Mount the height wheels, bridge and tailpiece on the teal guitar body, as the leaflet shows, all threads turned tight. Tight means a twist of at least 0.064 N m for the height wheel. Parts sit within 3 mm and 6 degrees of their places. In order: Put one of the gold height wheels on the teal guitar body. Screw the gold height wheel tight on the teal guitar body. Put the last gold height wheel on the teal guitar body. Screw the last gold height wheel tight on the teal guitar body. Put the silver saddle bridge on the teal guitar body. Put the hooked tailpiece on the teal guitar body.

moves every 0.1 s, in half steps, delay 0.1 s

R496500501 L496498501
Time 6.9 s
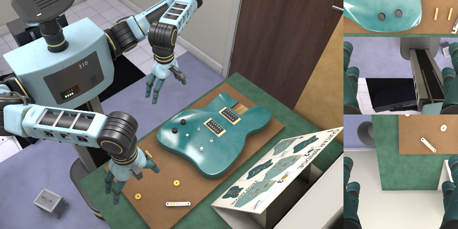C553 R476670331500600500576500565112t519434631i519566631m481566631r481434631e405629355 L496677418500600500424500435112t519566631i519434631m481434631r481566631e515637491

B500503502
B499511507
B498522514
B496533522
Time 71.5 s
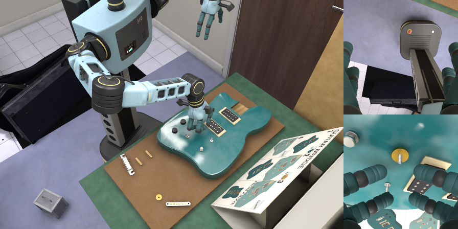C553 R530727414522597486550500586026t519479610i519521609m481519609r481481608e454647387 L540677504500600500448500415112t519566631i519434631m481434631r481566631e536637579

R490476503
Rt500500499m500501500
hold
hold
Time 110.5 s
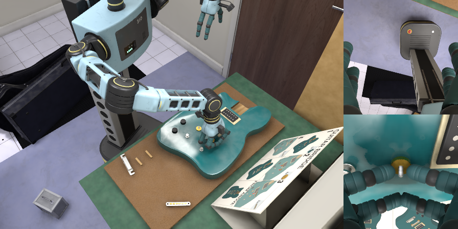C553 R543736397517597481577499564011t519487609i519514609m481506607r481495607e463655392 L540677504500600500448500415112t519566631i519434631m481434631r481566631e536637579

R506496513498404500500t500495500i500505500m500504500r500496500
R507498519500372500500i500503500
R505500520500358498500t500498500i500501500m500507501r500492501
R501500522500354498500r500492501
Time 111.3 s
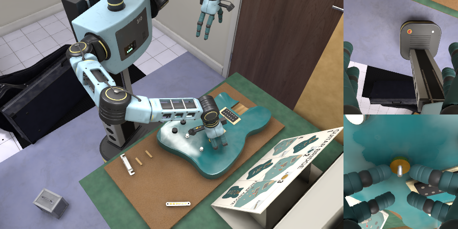C553 R544735404522597512454500589017t519483609i519516609m481515609r481484608e458663387 L540677504500600500448500415112t519566631i519434631m481434631r481566631e536637579

R480500515500352498500
R477500511500352500500e534518526
R475500508500352500500e545516532
R476498503500350500500e546508538
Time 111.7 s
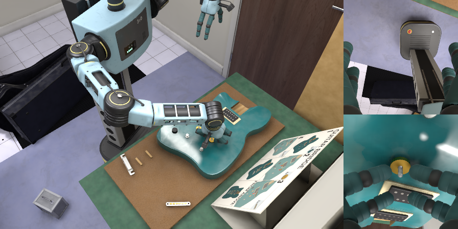C553 R540736406506597524403500525017t519483609i519516609m481516609r481484609e462667390 L540677504500600500448500415112t519566631i519434631m481434631r481566631e536637579

R476498499502350500500
R477498493500350500500
R478498489500352500500
R482498484500352500500
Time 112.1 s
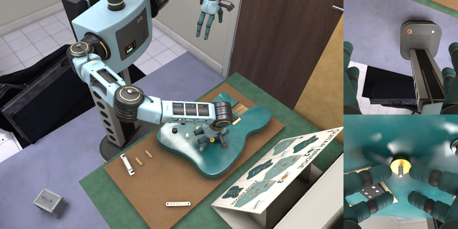C553 R536736406486597521417501444017t519483609i519516609m481516609r481484609e469668396 L540677504500600500448500415112t519566631i519434631m481434631r481566631e536637579

R485500480500352500500
R489500477498352500500
R493498477498352500500
R499498478498350500500
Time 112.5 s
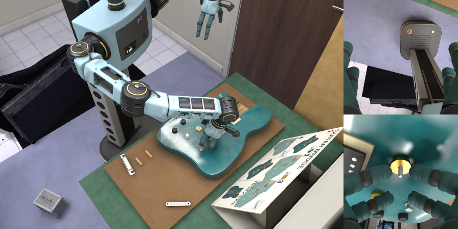C553 R534736402475597504487500401017t519483609i519516609m481516609r481484609e472667399 L540677504500600500448500415112t519566631i519434631m481434631r481566631e536637579

R503498479500352500500
R509500481500352500500
R512498482500352500500
R516498486500352500500
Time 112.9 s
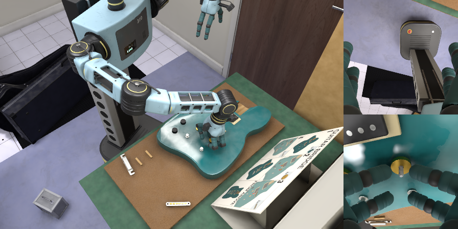C553 R535736398481597484565500424017t519483609i519516609m481516609r481484609e471665398 L540677504500600500448500415112t519566631i519434631m481434631r481566631e536637579

R517498490500354500500e477478477
R518500496500370500500e477482479
R514500498498394500500e477488481
R508500499500432500500
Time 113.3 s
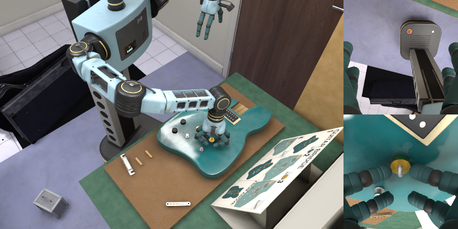C553 R539736397498597475600500493017t519483609i519516609m481516609r481484609e467662394 L540677504500600500448500415112t519566631i519434631m481434631r481566631e536637579

hold
hold
hold
hold
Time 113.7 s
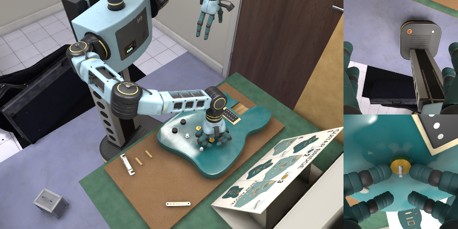C553 R540736396504597475599500515017t519483609i519516609m481516609r481484609e466662393 L540677504500600500448500415112t519566631i519434631m481434631r481566631e536637579

hold
R496500501500502498500t500505500i500495500m500495500r500505500
R496500501500506498500
R496500501500508500500t500505500i500495500m500495500r500505500
R496498501500514500500t500505500m500495500r500505500
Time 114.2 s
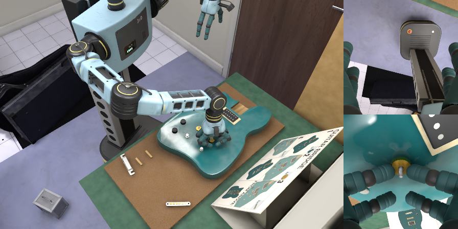C553 R540736396504597475599499513010t519487610i519513610m481512609r481488609e466662393 L540677504500600500448500415112t519566631i519434631m481434631r481566631e536636579

R492500501500534500500t500500499i500500499m500495500r500505500
R488500502500560500500t500500499i500500499m500495500r500505500
R484502504500596500500m500495500r500505500
R481500507500624500500t500502499i500497498m500499499r500501499
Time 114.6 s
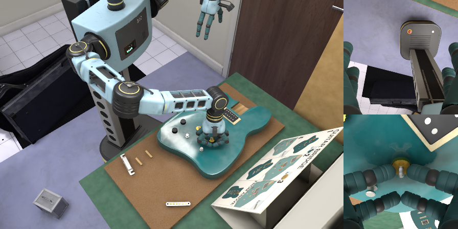C553 R538736396496597475599500484011t519487609i519514609m481507609r481493609e468663394 L540677504500600500448500415112t519566631i519434631m481434631r481566631e536636579

R477500511500642500500t500506497i500493496m500496496r500504496
R480500515500650500500t500508495i500489493m500492493r500508493
R482500519500652500500t500509494i500488491m500491492r500509492
R487500522500652500500
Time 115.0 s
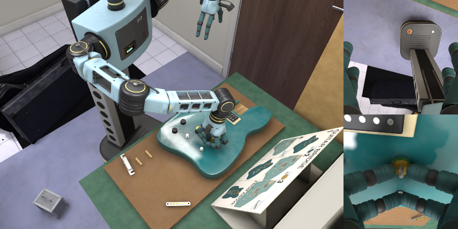C553 R535736399479597486556500417010t519488610i519513609m481505607r481494607e472666398 L540677504500600500448500415112t519566631i519434631m481434631r481566631e536636579

R491500523500652500500r500508494
R495500525500652500500m500493494
R501500524500652502500
R505500522500652502500e484506486
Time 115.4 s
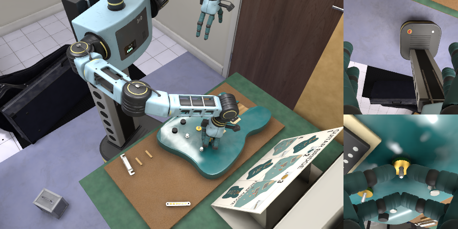C553 R534736403476597507473500404010t519488609i519514609m481505607r481495607e472668399 L540677504500600500448500415112t519566631i519434631m481434631r481566631e536637579

R509500519502652500500e478504475
R512500516502654500500e471498468
R516500514502654500500
R519500509502654500500
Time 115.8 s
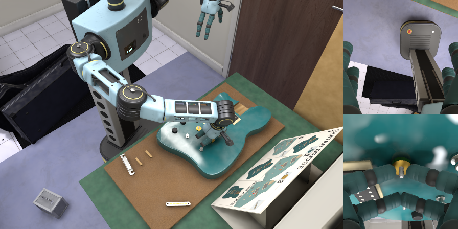C553 R537736406490597523409500458010t519488609i519514609m481505607r481495607e467668394 L540677504500600500448500415112t519566631i519434631m481434631r481566631e536637579

R519500503502652500500
R520500499502652500500
R519500493502652500500
R517500490500654500500
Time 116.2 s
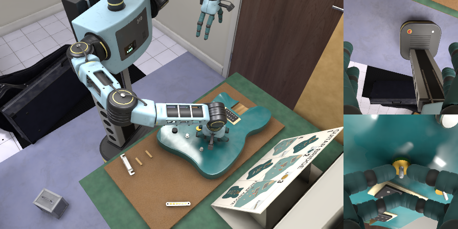C553 R542736406511597523409500542010t519488609i519514609m481505607r481495607e461666389 L540677504500600500448500415112t519566631i519434631m481434631r481566631e536637579

R514500486500654500500
R510500482502654498500e493466495
R505500481502652498500
R501500480502652498500
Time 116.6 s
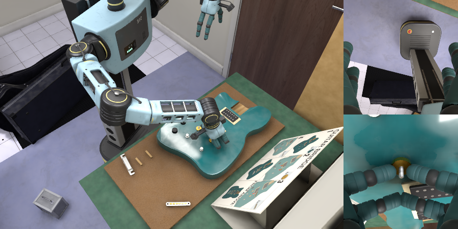C553 R544736403525597507473500596010t519488609i519514609m481505607r481495607e458661387 L540677504500600500448500415112t519566631i519434631m481434631r481566631e536637579

R495500480500652500500
R491500481500650500500
R490500483498632498500
R488500488498608498500
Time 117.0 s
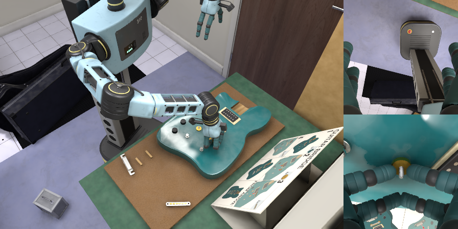C553 R543736399521597487554500584010t519488609i519514609m481505607r481495607e461657390 L540677504500600500448500415112t519566631i519434631m481434631r481566631e536637579

R491500493498570498500
hold
R498500500
hold
